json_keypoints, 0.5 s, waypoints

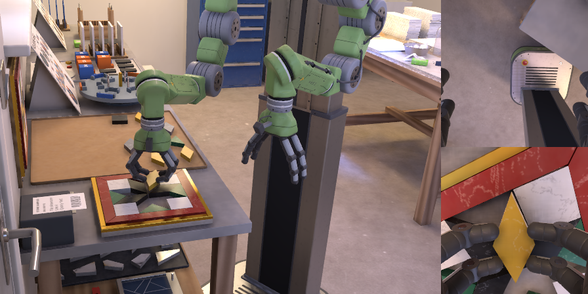R 469 -77 45, 0 0 -100, -59 81 0, 24, tips 19 -21 130, 18 19 131, -18 19 131, -18 -20 131. L 330 206 137, 0 0 -100, 0 -100 0, 126, tips 18 74 147, 18 -74 147, -18 -74 147, -18 74 147. Base. Camera 1304 841 682, -71 -59 -40, -65 76 5
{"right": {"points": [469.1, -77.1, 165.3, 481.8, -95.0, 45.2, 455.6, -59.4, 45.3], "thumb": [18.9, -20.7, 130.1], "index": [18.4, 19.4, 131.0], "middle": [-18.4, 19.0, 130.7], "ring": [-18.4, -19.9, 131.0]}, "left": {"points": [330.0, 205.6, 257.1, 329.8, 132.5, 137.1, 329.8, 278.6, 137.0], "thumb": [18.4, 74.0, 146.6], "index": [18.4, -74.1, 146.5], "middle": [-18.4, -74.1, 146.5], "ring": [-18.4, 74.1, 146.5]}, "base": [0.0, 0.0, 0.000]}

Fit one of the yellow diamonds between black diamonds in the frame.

{"right": {"points": [469.9, -76.2, 157.3, 478.6, -87.9, 37.3, 461.9, -63.9, 37.3], "thumb": [18.7, -14.2, 127.0], "index": [18.4, 6.4, 124.2], "middle": [-18.4, 6.1, 123.9], "ring": [-18.4, -6.0, 124.1]}, "left": {"points": [329.9, 205.2, 257.2, 329.8, 132.2, 137.2, 329.9, 278.3, 137.2]}, "base": [-0.5, -0.2, 0.000]}
